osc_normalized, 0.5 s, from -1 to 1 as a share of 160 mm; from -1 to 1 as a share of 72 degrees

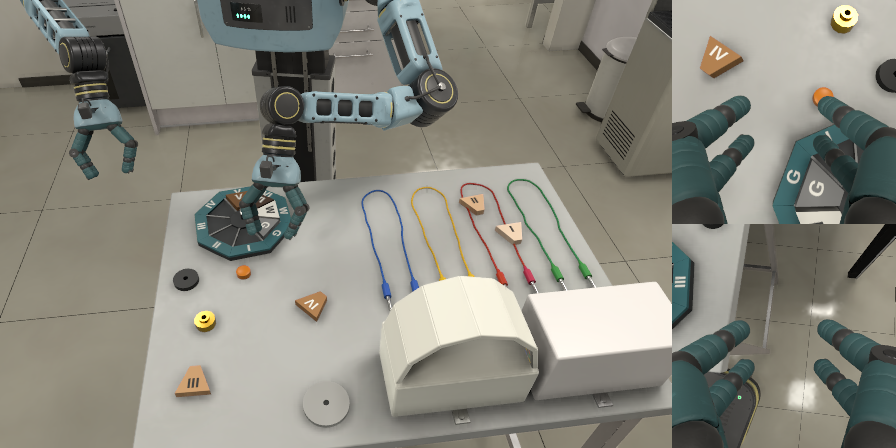R 441 -268 110, 53 21 -83, 36 -93 0, 52, tips 19 -34 131, 19 34 131, -19 34 131, -19 -34 131. L 541 85 85, 59 -2 -80, -3 -100 0, 52, tips 19 34 131, 19 -34 131, -19 -34 131, -19 34 131. Base. Camera 1199 296 786, -69 -10 -71, -13 99 -1

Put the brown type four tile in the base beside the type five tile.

[0.000, 0.000, 0.000, 0.000, 0.000, 0.000, 0.07, 0.000, 0.000, 0.000, 0.000, 0.000, 0.000, 0.000, 0.000, 0.000, 0.000, 0.000, 0.000, 0.242, 0.225, -0.005, 0.000, -0.008, 0.282, 0.07, 0.000, 0.000, 0.000, 0.000, 0.000, 0.000, 0.000, 0.000, 0.000, 0.000, 0.000, 0.000, 0.000, 0.000, 0.000]
